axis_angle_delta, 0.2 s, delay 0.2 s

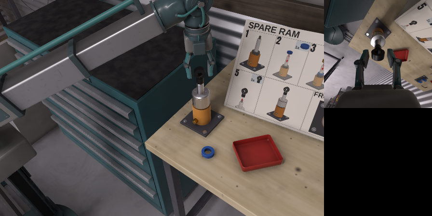R 529 662 1097, 0 0 -100, 74 68 0, 49. Base. Camera 960 117 1646, -54 47 -70, 74 66 -13

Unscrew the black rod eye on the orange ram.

position: 0.0 0.0 0.0; gripper: 1.0
base: 0.0 0.0 0.0
